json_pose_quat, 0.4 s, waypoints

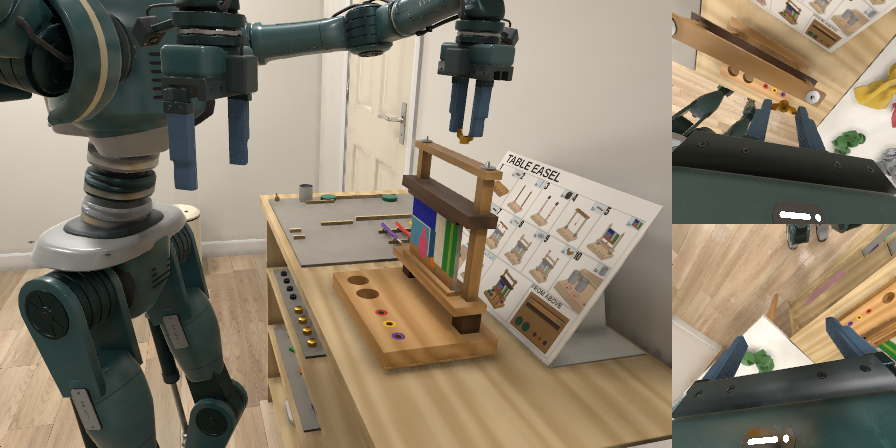R 302 -265 353, 0 0 -100, 0 100 0, 110. L 556 71 365, -2 0 -100, 69 -72 -1, 35. Base. Camera 565 -769 483, -23 92 -33, 97 25 4
{"right": {"position": [0.302, -0.265, 0.353], "rotation": [0.000, 0.000, -1.000, 0.000], "gripper": 0.110}, "left": {"position": [0.556, 0.071, 0.365], "rotation": [0.001, -0.928, -0.373, 0.008], "gripper": 0.035}, "base": [0.000, 0.000, 0.000]}

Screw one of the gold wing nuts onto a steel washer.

{"left": {"position": [0.593, 0.045, 0.360], "rotation": [-0.001, -0.898, -0.439, 0.004], "gripper": 0.001}}
